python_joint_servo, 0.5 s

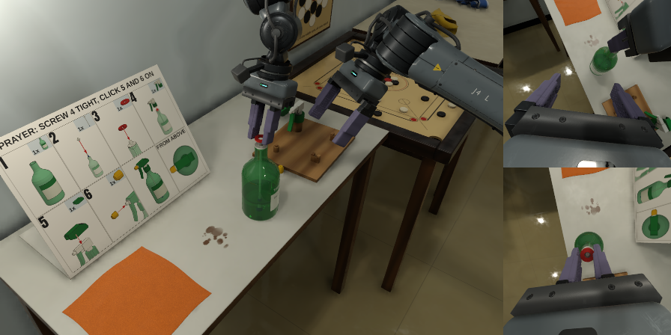R joints 64 11 -87 84 -68 -32 -70, 479 51 214, 21 19 -96, 67 -74 0, 25. L joints 1 20 -37 128 -66 -99 -66, 354 97 252, 55 7 -83, 14 -99 0, 94. Torso joints 599. Base. Camera 643 749 705, -16 -76 -63, -98 20 0
right.servo_j([1.125, 0.197, -1.512, 1.462, -1.183, -0.552, -1.215])
right.gripper.move(0.025)
left.servo_j([0.016, 0.344, -0.642, 2.236, -1.157, -1.736, -1.158])
left.gripper.move(0.094)
torso.move(0.599)
base.move(0.000, 0.000, 0.000)

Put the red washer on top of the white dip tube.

right.servo_j([1.114, 0.195, -1.523, 1.444, -1.157, -0.554, -1.238])
right.gripper.move(0.024)
